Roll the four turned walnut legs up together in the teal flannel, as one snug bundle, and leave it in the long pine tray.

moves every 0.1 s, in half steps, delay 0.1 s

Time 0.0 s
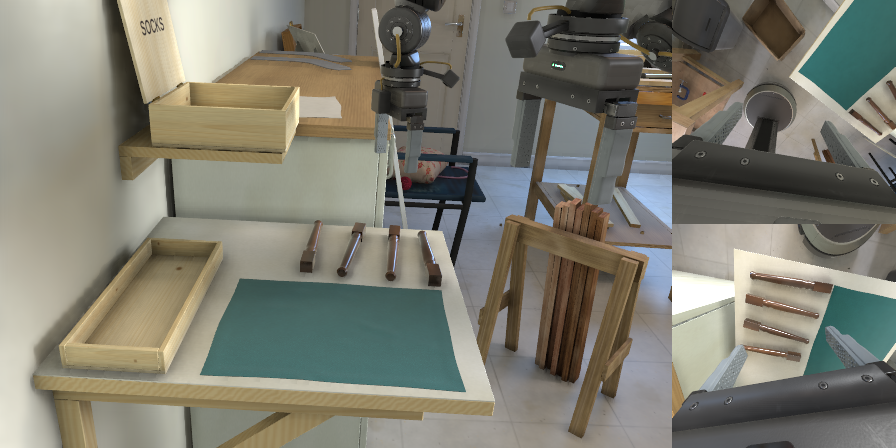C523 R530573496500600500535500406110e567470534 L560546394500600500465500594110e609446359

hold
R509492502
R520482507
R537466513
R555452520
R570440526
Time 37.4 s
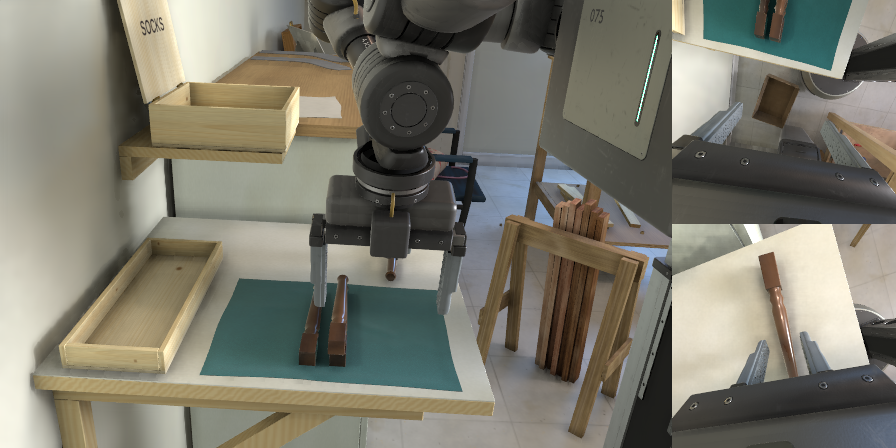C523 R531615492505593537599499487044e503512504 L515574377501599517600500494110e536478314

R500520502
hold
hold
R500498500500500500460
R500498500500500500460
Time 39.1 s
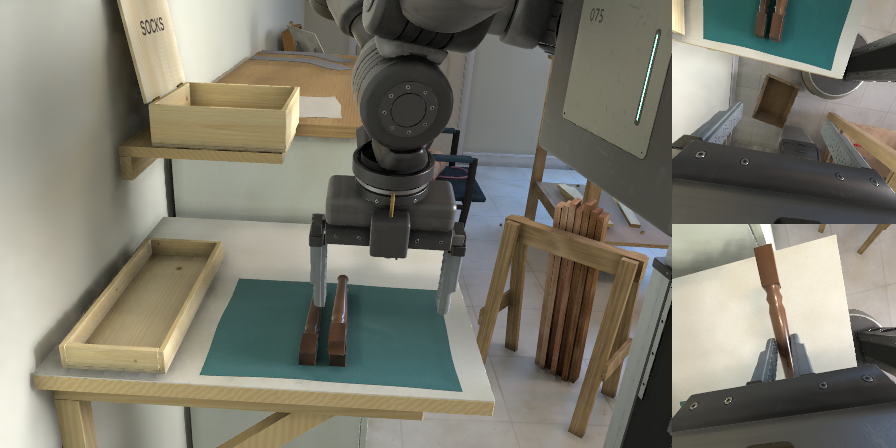C523 R528600489497593537600500508020e504496500 L515574377501599517600500494110e536478314

R453488444502396500500e509466415
R451496442500392502500
R452498440500390502500
R454500439498390500500
R456500437498392500500
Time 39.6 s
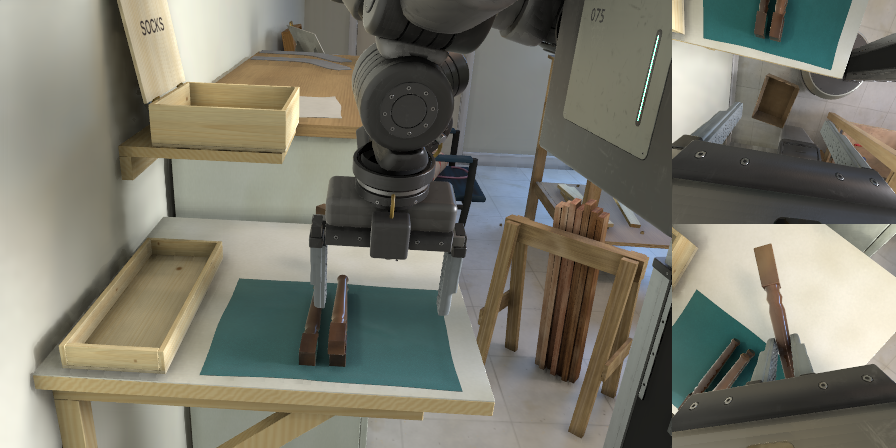C523 R517599475469593520553499585020e505493489 L515574377501599517600500494110e536478314

R458500437498392500500e494516566
R462500440498398502500
R465498443498404502500e498538610
R470498447498408500500e504546619
R470500451498410500500e511542616
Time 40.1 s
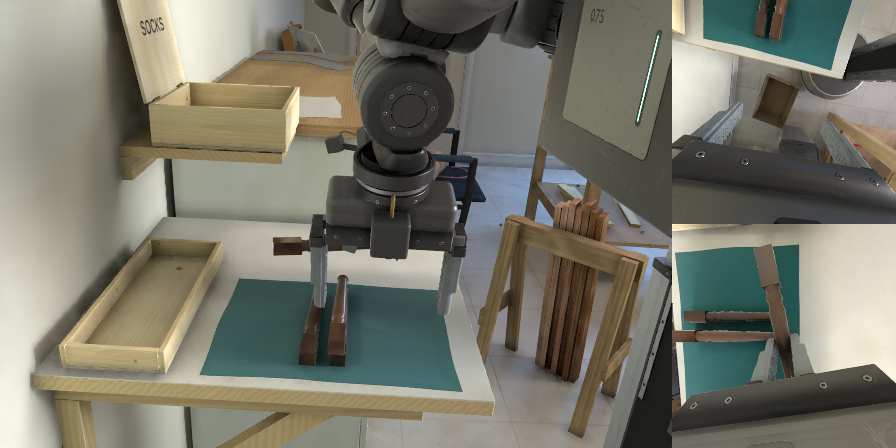C523 R508598460464593489469499595020e504500510 L515574377501599517600500494110e536478314

R470500449498408500500
R470498447498406500500
R471500442498402498500
R471508442498398498500e504526522
R472520446498400498500e497520496
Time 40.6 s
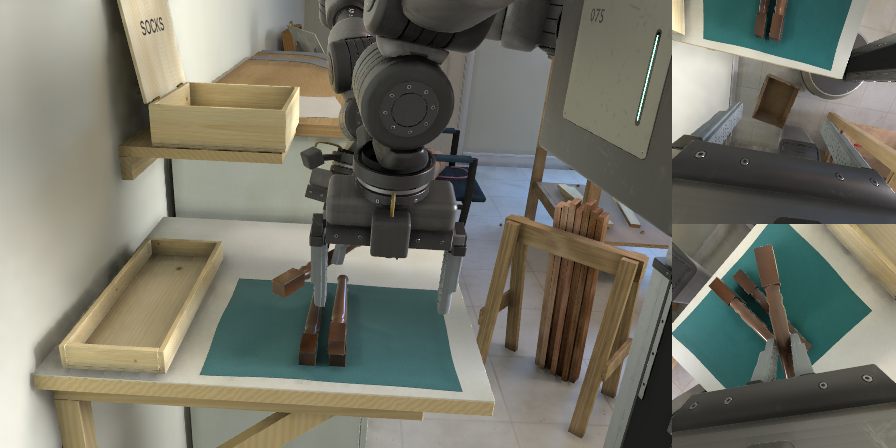C523 R500599446485593467409500541020e507508525 L515574377501599517600500494110e536478314

R481542463498428500500e493532483
R490562479498458500500e494546481 Le502500500
R497560493e498544488
R500544500498496500510e499530494
R500520502498500500506e500512498
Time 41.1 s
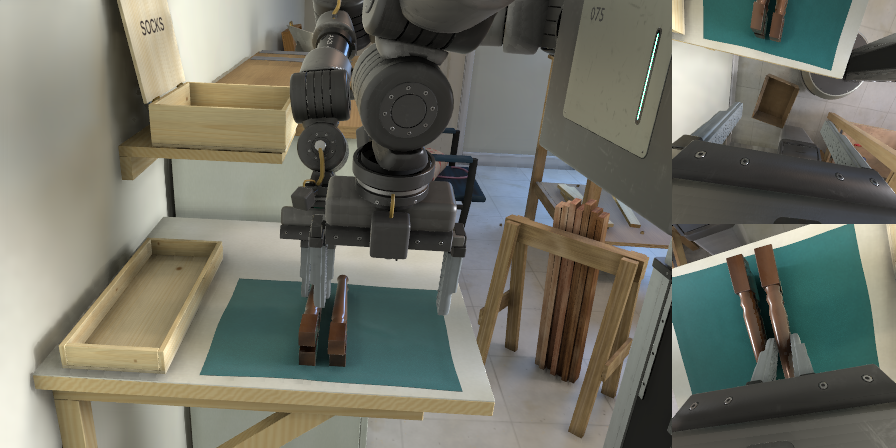C523 R498611441498593463400500506020e505516521 L515574377501599517600500494110e536478314

Re500506500
hold
hold
R500502500
hold
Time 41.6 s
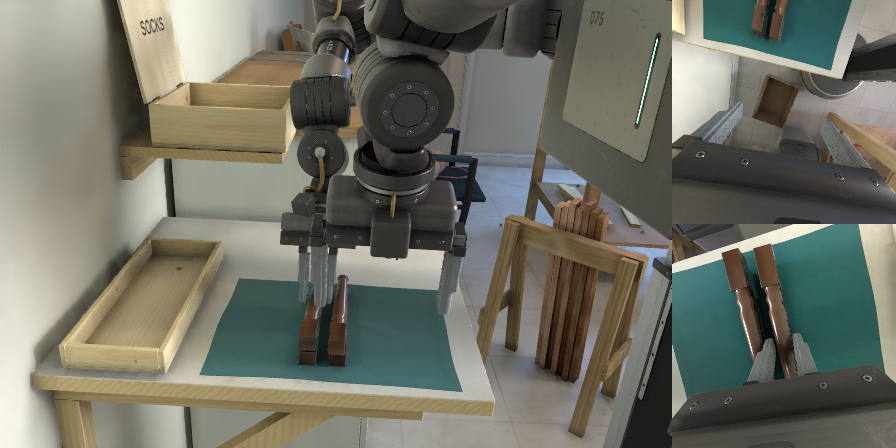C523 R498612441498593462400500506026e505517521 L515574377501599517600500494110e536478314

hold
hold
R500482500
R500466500
R500456500
R502460500502500500508
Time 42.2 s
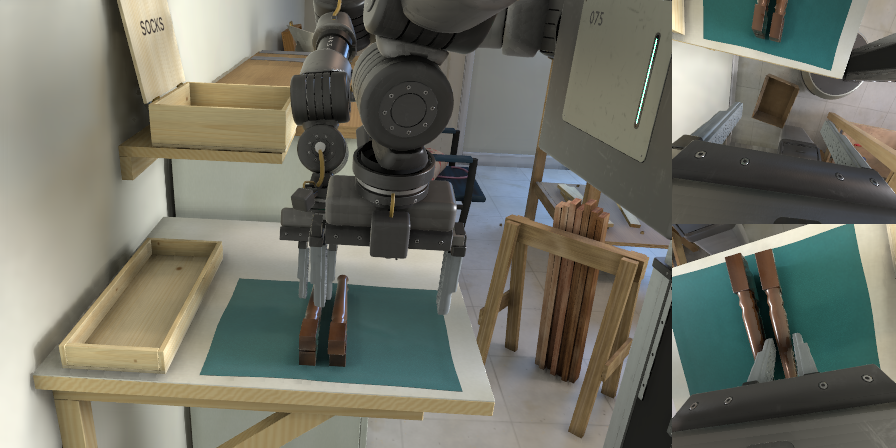C523 R498608441498593462400500506026e506513521 L515574377501599517600500494110e536478314

R503474495508500499500
R506490489514500499526
R510500478524500498500
R513502473534500498526 L498502500500500500490
R513500471538500497500 L487508506
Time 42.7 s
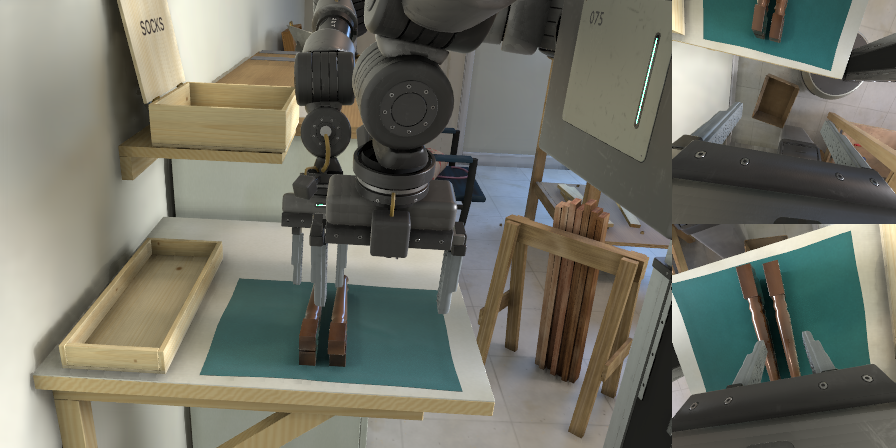C523 R499604438499596474400500506059e503507507 L515574377501599517600500494110e536478314

R515500471538500499513 L472516515500500500476
R512500477530500498500 L458524526
R507502484520500500500 L449530532500500500484
R503512493510500500500 L445532535
R502526498 L445532535500500500484
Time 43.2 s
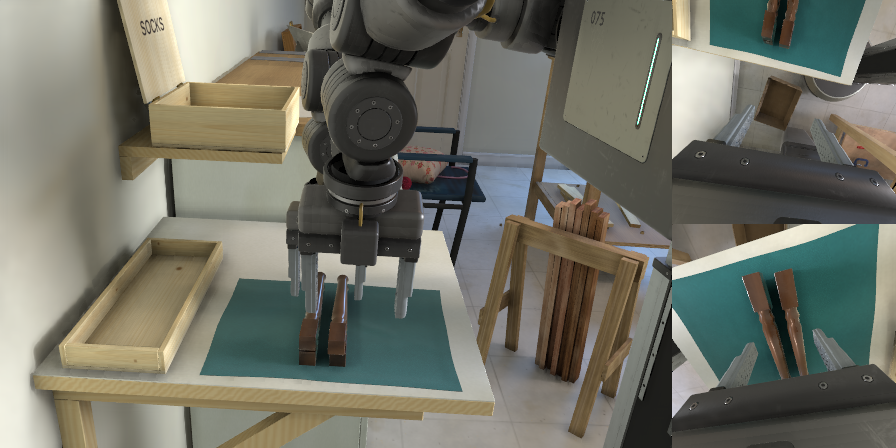C523 R502604432500600499400500506079e504504485 L506579382501599517600500494071e528483322

R500544502 L447532534
R502552500 L445532535500500502484e466524547
R500548500 L445532533e468522549
R500538500500498500484 L447532530500500502490e472524546
R500524500 L454530527e477524543
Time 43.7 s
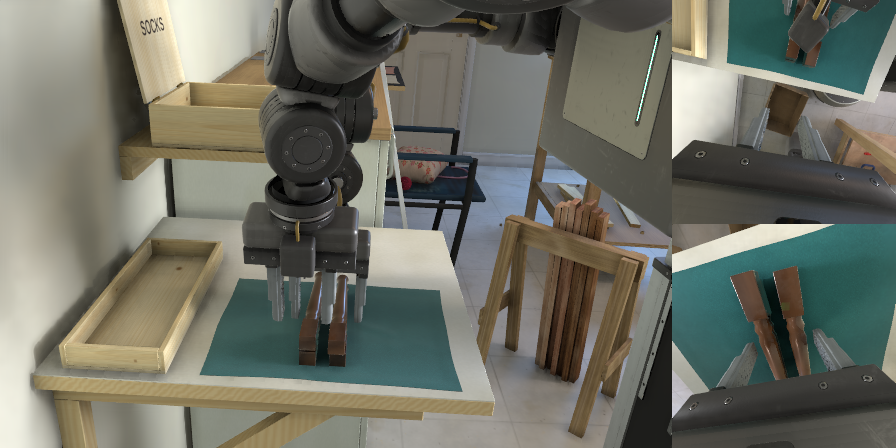C523 R502615432500600500400500506079e504512483 L492588391501599517600500494035e520489334

R500510500500500500475 L464522523
L480512514
R502502500500500500484
R502502500 L498500500
R502502500500500500496
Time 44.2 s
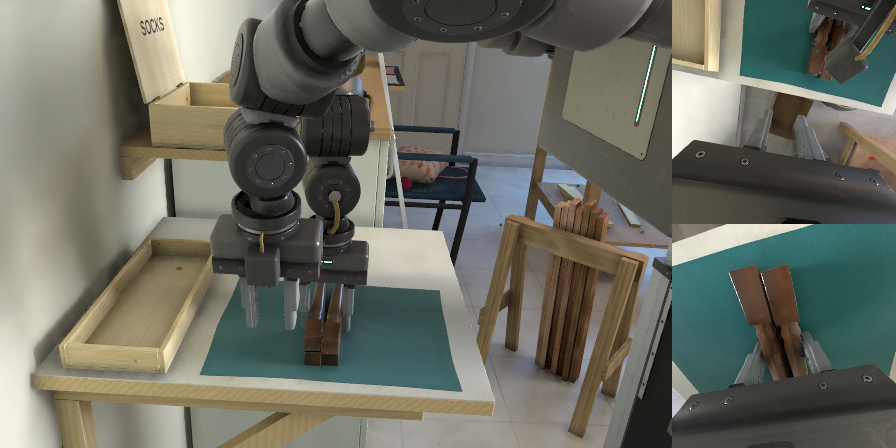C523 R502617432500600500400500506047e504513483 L486592395501599517600500494032e518492339

R500502500
R500504500
R500504500
hold
R500502500
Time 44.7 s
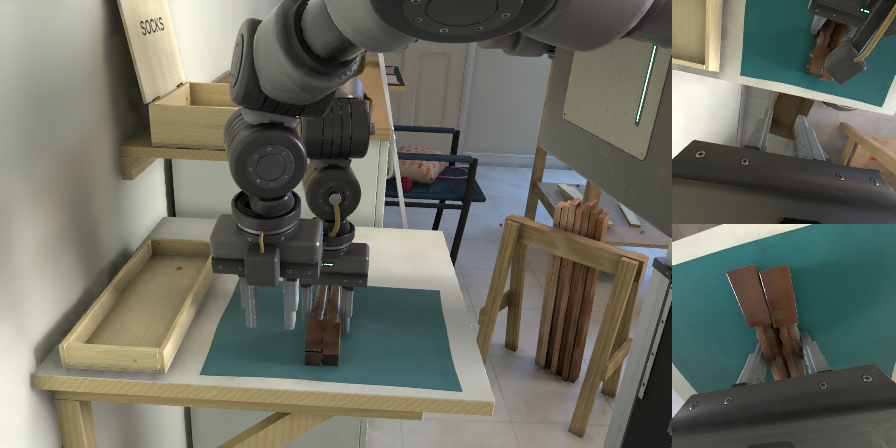C523 R502618432500600500400500506044e504514483 L486592394501599517600500494032e518492339

hold
R500500500500500500497
R500500500500500500497
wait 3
R500496500500500500515
R500490500
R500474500
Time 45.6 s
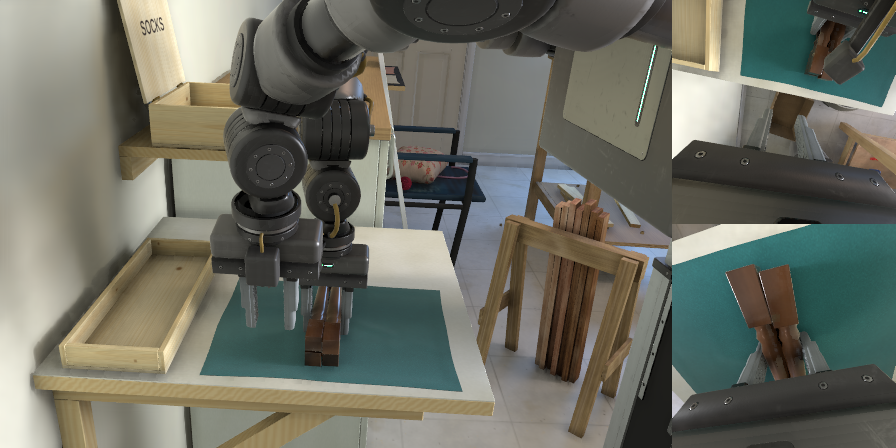C523 R502618432500600500400500506043e504514483 L486592394501598517600500494032e518492339

R498456502 L500500502
R492430510 L492508510498500500500
R480416522 L481518520496500501500
R452434550 L468530534492500499500
R426468575500500500492 L456542547488500500500
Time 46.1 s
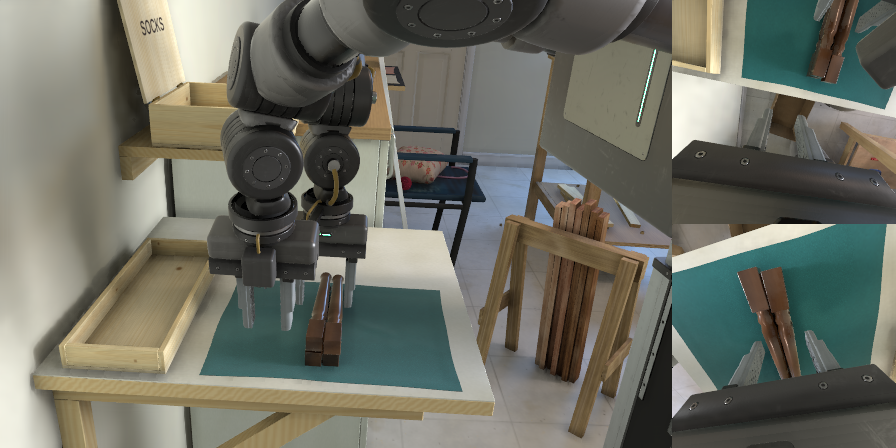C523 R499603435500600500400500506058e504502490 L483594397501599516600500494032e515495345

R408504584 L444552559486500501500
R403526579500500500480 L439558564486500501500
R399540572 L439560564486500503500
R404548563500500500495 L444562557486500503500e498588631
R425556546 L459560542490500502500e507590604
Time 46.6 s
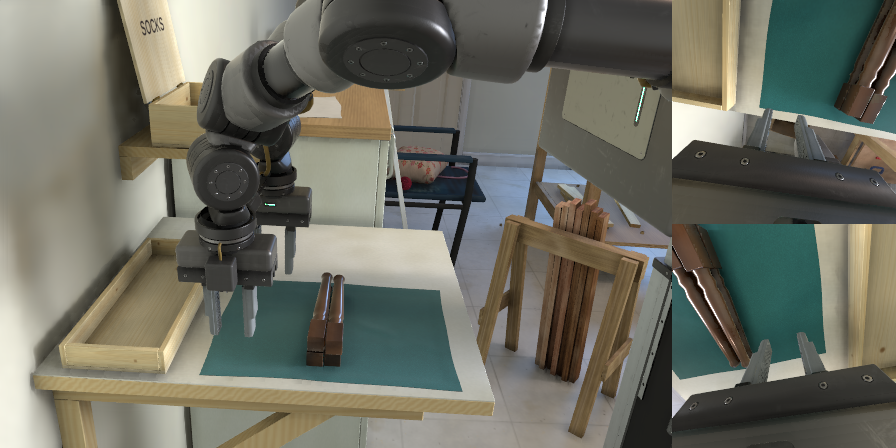C523 R476607454501600500400501506032e503506500 L469607412501600504600499494032e511510376

R449562532 L478558524494500501500e511578571
R474554515e501552492 L489546508496500503500e509554537
R491540504 L498534500e507536515
R500522498 L500518500
R502508500500500502468 L500506500500500500468
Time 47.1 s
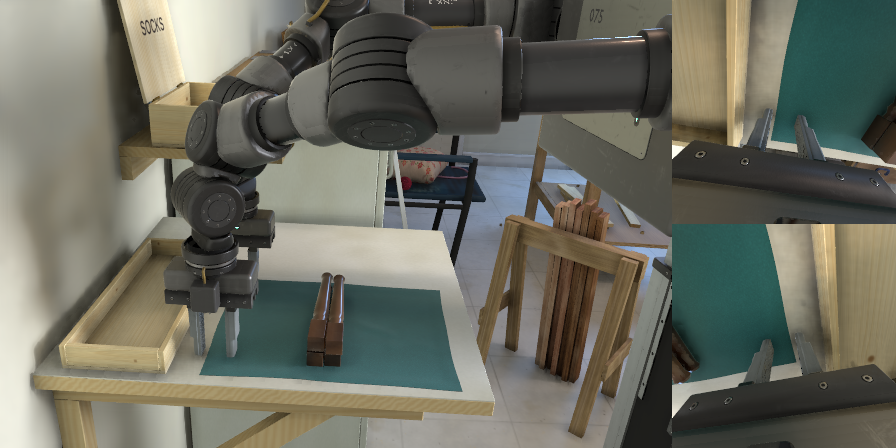C523 R466619460501600500400501506032e503516498 L465619416500600500600500494032e513523387

L500504500500500500500
R500508500
hold
hold
hold
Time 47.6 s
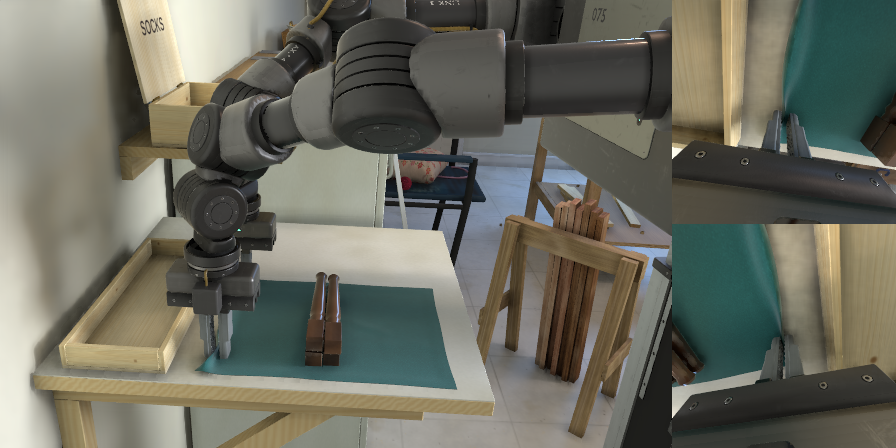C523 R467619460500600500400500506002e503516498 L465619416500600500600500494002e513523387

hold
hold
hold
hold
hold
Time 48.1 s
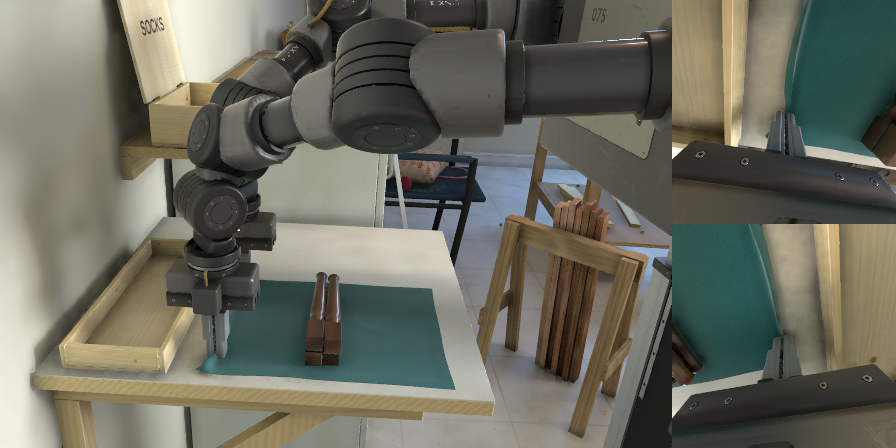C523 R467619460500600500400500506002e503516498 L465619416500600500600500494002e513523387

hold
hold
hold
hold
hold
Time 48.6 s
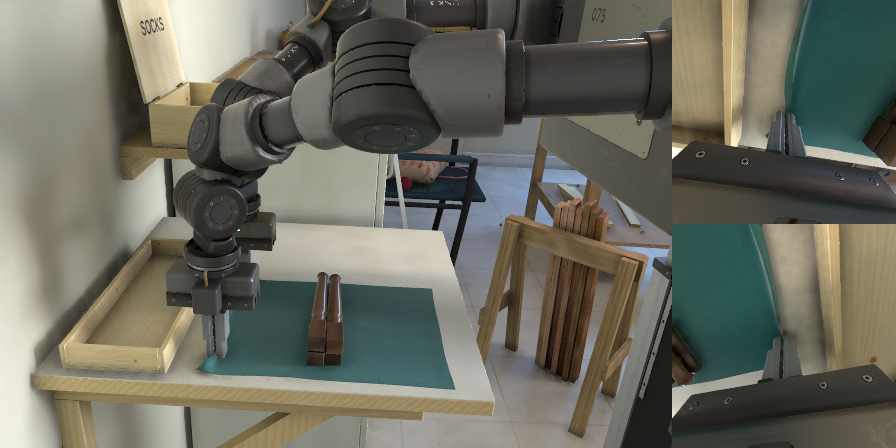C523 R467619460500600500400500506002e503516498 L465619416500600500600500494002e513523387

hold
hold
hold
R504488499 L502484500
R510464498 L508462499
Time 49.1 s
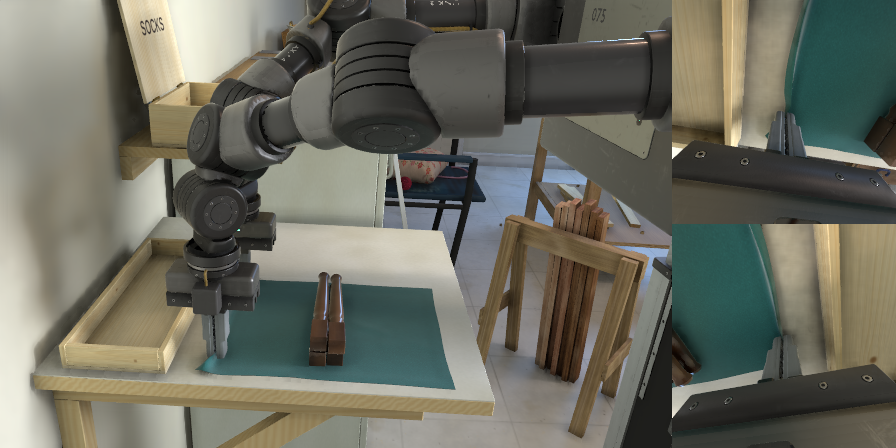C523 R467619460500600500400500506002e503516498 L465619416500600500600500494002e513522386

R520432498500500502500 L520434498500500502500
R534414498501500504500 L534416498501500504500
R550408497501500506500 L548410497503500506500
R560416495501500506500 L558416497503500506500
R572430495501500506500 L569428497503500506500
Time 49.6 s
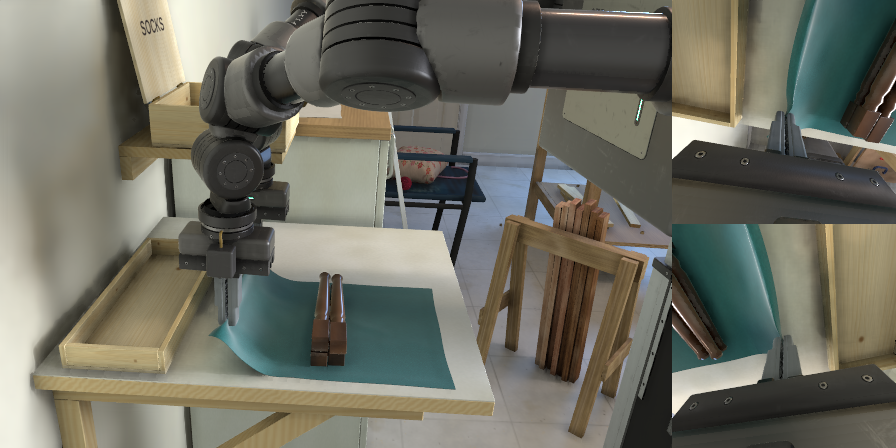C523 R475601460496600500400496506002e504500507 L473601416496600501600504494002e511506370

R580444495501500506500 L577442496501500506500e507448438
R591458495501500508500 L588456494501500508500e508458446
R597472494500500510500 L597470494503500507500e508472454
R600492492500500510500 L599488496504500509500e505488462
R598512492502500510500 L597506494504500509500e502502477
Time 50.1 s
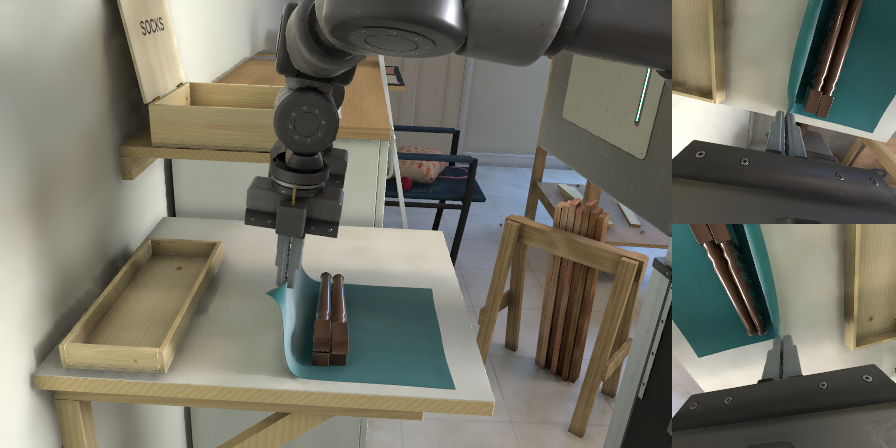C523 R496589458488599500401488506002e506492511 L494589415489599503599511494002e513497357

R590536493502500512500 L591530495504502511500e498520490
R580554495501500514500 L580550495504502511500e494536503
R562572497501500514500 L566570496505502513500
R546584496501500516500 L549580499507500515500
R522586498501500518500 L525582502508502519500
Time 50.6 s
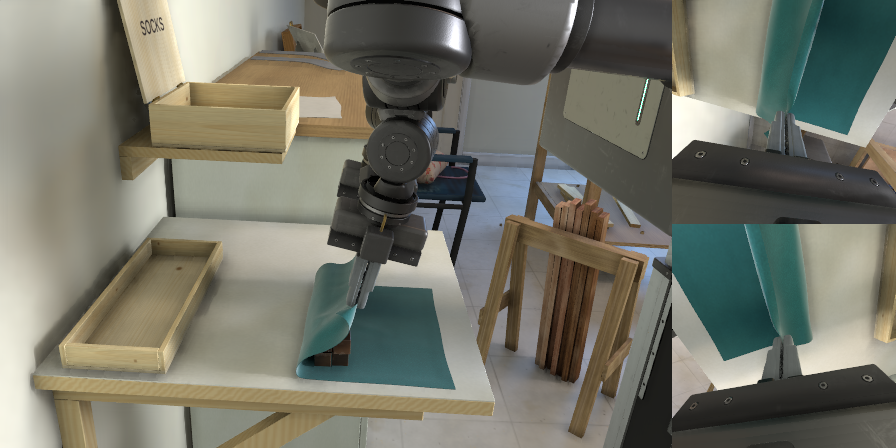C523 R516601457477597501403477506002e503503496 L514600414478597507597523494002e512508358

R504578497502500520500 L504576501506502521500
R489558498501500518500 L492556499506502519500
R486540501501500514500 L488538500505500513500
R490518500499500508500 L490516502503500507500
L496506501
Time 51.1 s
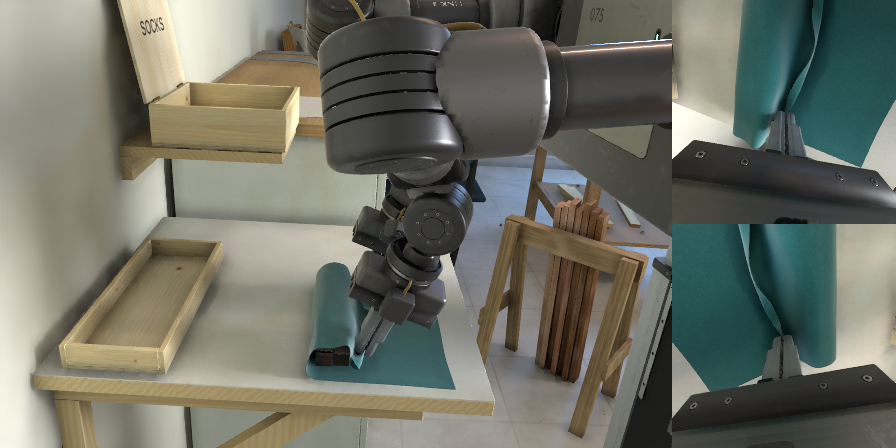C523 R516617456464593502407464506002e503517487 L514615414464593512593536494002e512522358

hold
hold
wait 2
R500500500500500502515 L500500500500500500515
hold
hold
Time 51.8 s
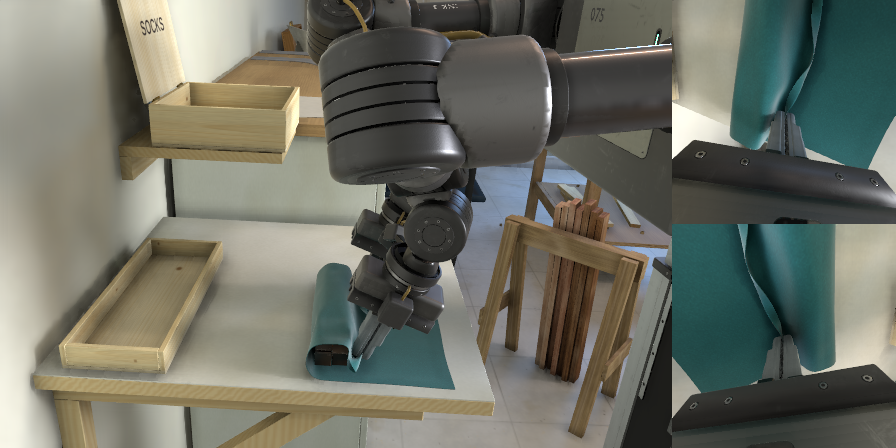C523 R515617456462593502408462506015e503518486 L513615414464592513593537494013e512522358

hold
R506492501500500498510e502480489 L506492499500500500510
R516478501e500456467 L516478497
R540470499500500490505e505448473 L540468495496500491505
R571464497499500474500e502454500 L570470493491498475500e496454531
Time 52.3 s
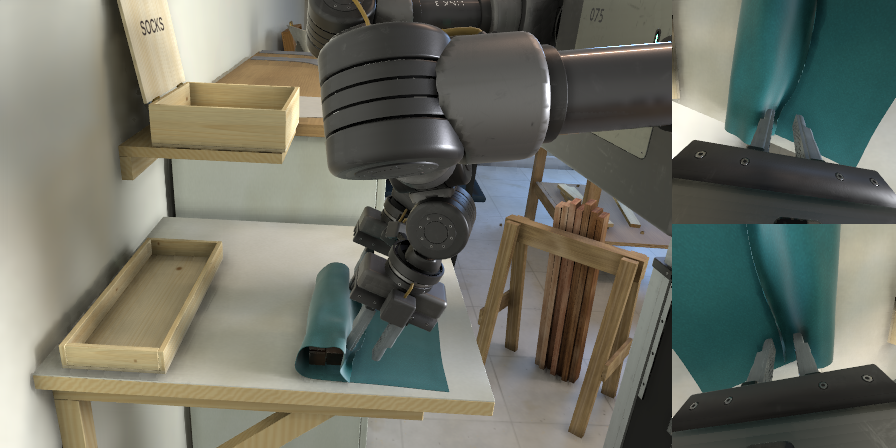C523 R517615457463593502407463506032e504511482 L516612414464593513593537494032e512518359

R593472497499500460500e497472529 L590480493484498460500
R602486501497500452500e494494554 L601494494483498452500
R587504500496500456500e493518550 L589510496486498456500
R565536498498500470500 L564542496490498469500
R540554495499500484500 L540558497
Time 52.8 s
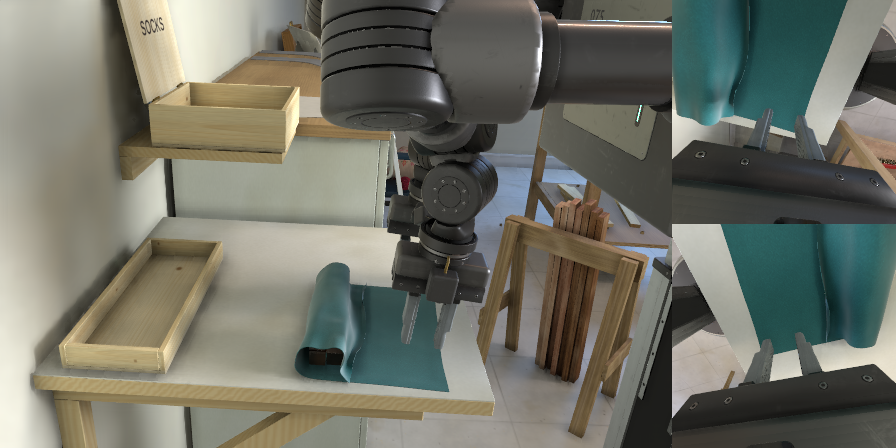C523 R539611456495600500400495506032e503512490 L537611412495600501600505494032e511517365

R520546496 L520550496499500494500
R508530501500500498500 L508530499500500498500
R504514501 L502514502
R502506502500500498468 L502504502500500500468
hold
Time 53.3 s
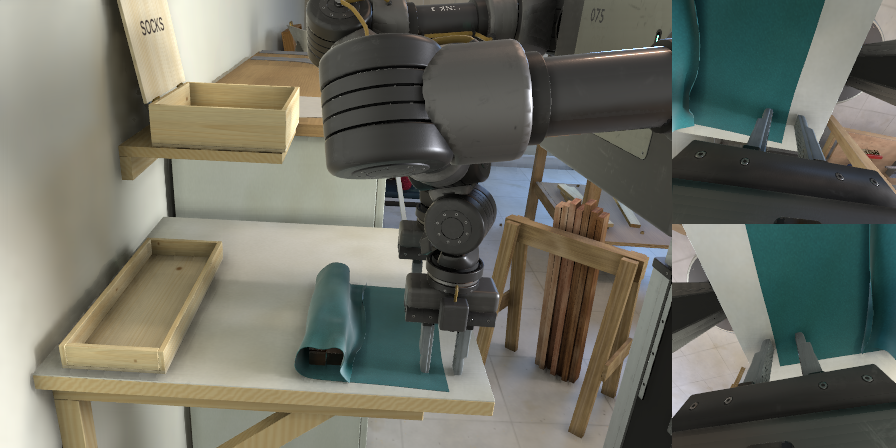C523 R543619456499600500400499506033e503519490 L541619412499600500600501494032e512524366

L500504500
hold
hold
hold
hold
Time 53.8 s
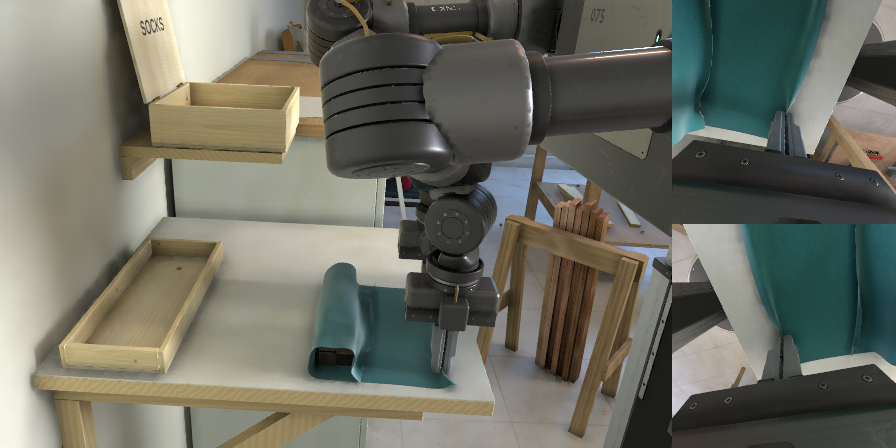C523 R543619456500600500400500506002e503519490 L541619412499600500600501494002e512524366

hold
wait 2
R494486501 L494488499
R484462501 L488470500
R470432502 L476444500500500498500
R460414501500500498500 L470428502
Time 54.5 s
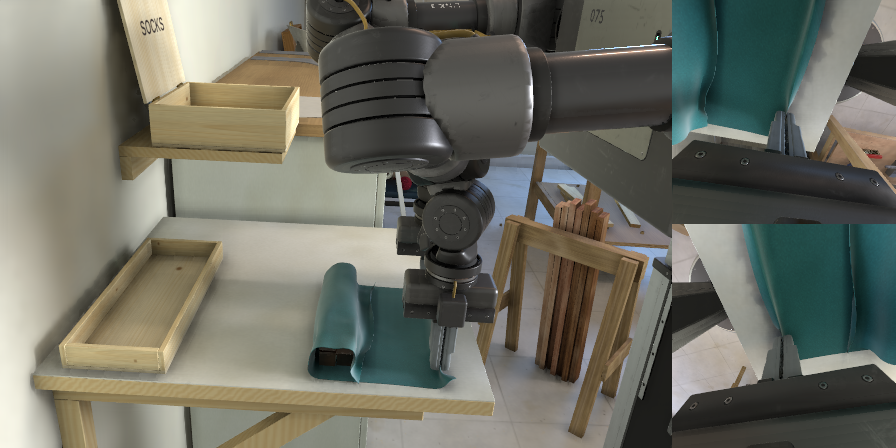C523 R541614456500600500400500506002e503512493 L539615412500600500600500494002e511518364

R446412504501500496500e507402550 L458422504501500496500
R434420504501500494500e513412557 L448426506501500496500
R417434503501500494500 L434436504503500493500
R407450505499500492500 L426448506503500493500
R401470504499500492500 L420462505502500491500e507464480
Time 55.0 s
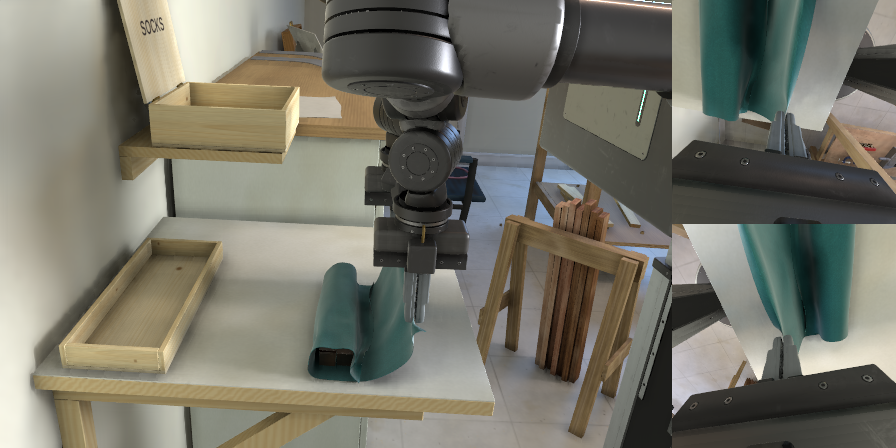C523 R525595457504600500400504506002e505493507 L526597413504600501600496494002e512503357

R397486505499500492500 L414472506502500491500
R399510505501500492500 L412490506502500491500
R405532505500500490500 L414506506502498491500
R419560503500500490500e488544478 L420528505504498489500
R435578502500500488500e486558470 L426544506504500489500
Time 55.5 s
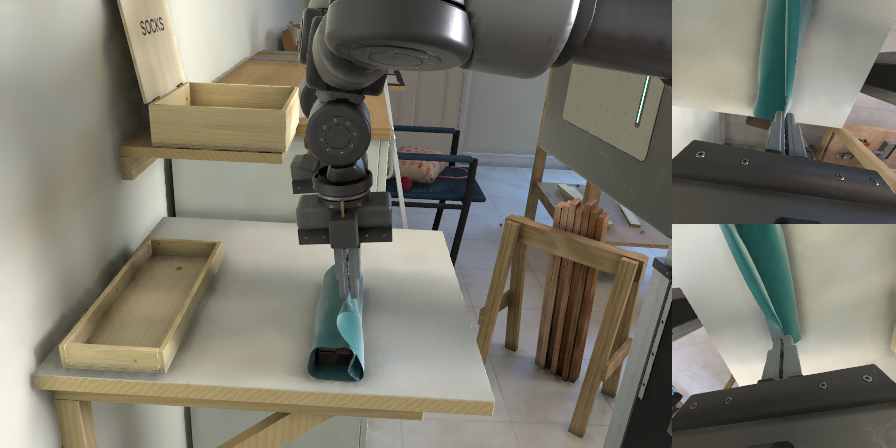C523 R500596458513599499401513506002e505497509 L505594414512599504599488494002e512502358

R464586501500500488500e488564468 L446554504506500487500
R486584501499500486500 L468556504505498485500
R502566500500500488500 L484546501506498487500
R506544499498500490500 L492534501504498489500
R506522499499500496500
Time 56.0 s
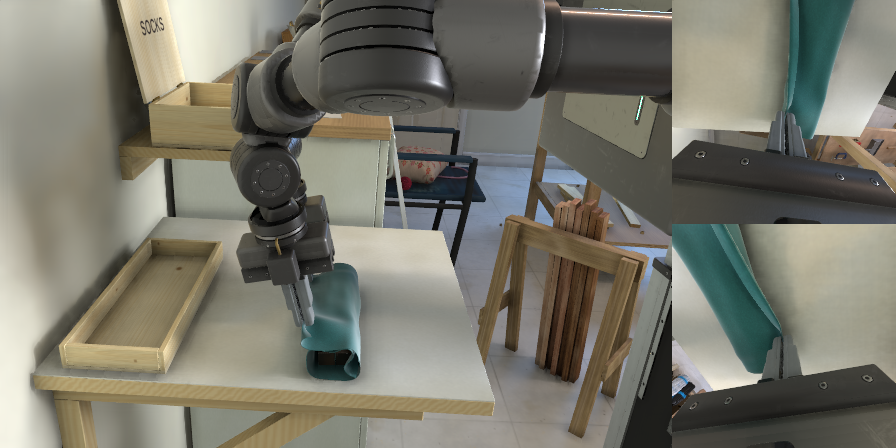C523 R494614458525597499403525506002e503511502 L495606415525597508597476494002e511512365

L502506502
hold
hold
L500500498
hold
